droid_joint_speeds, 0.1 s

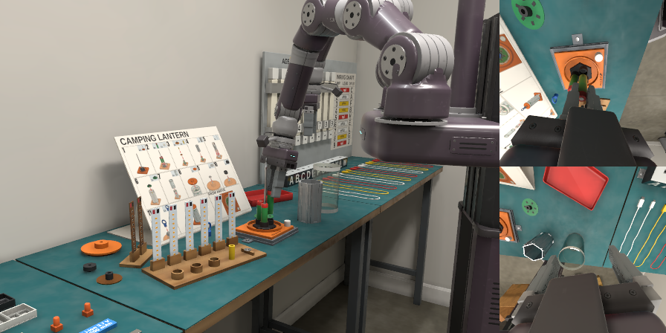R joints 43 19 24 105 0 31 -43, 323 -433 254, 0 0 -100, 0 -100 0, 94. L joints -48 53 17 85 -26 29 -55, 378 -98 115, 13 17 -98, -81 59 -1, 17. Torso joints 807. Base. Camera 141 1101 407, 24 -95 -18, -97 -25 2

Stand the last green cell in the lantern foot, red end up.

[0.00, 0.00, 0.00, 0.00, 0.00, 0.00, 0.00, 0.00, 0.01, 0.05, 0.01, -0.04, -0.02, -0.03, 0.02, 1.00, 0.000, 0.000, 0.000, 0.00]
